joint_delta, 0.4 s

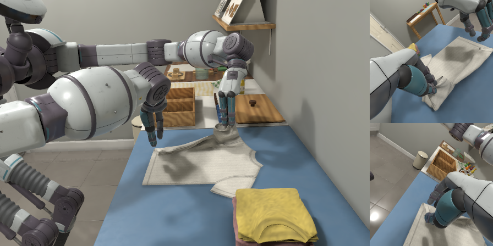R joints 125 51 -88 112 119 -60 -46, 628 -66 79, -2 9 -100, -16 98 9, 25, tips 21 36 153, 30 81 155, 6 81 154. L joints 122 31 -80 72 117 -72 -54, 853 38 104, -1 -6 -100, 4 100 -6, 0, tips 21 -48 155, 30 -65 156, 6 -62 155. Torso joints 281. Base. Camera 911 -921 479, -19 91 -37, 98 19 -5

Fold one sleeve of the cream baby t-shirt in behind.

R501500501500500499501499t500500500i500499500m500500499 L520435473464490474484500t501484495i499511496m500505497 T499 B500500500
